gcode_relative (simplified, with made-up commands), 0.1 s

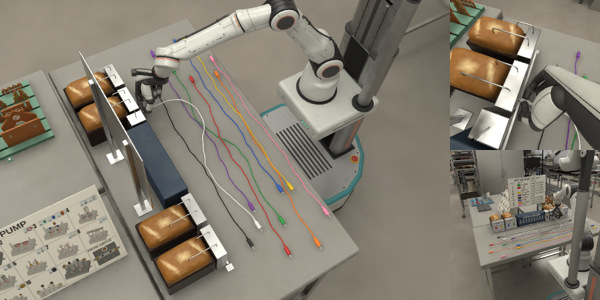R 750 -210 48, 38 39 -84, -3 -90 -43, 0, tips 24 54 154, 26 80 156, 9 65 89, -14 62 79, -31 60 72. Base. Camera 1070 840 1583, -29 -42 -86, -86 51 4

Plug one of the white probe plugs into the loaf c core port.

M100 (thumb) -1.5 -6.0 3.0
M100 (index) -0.6 5.0 3.0
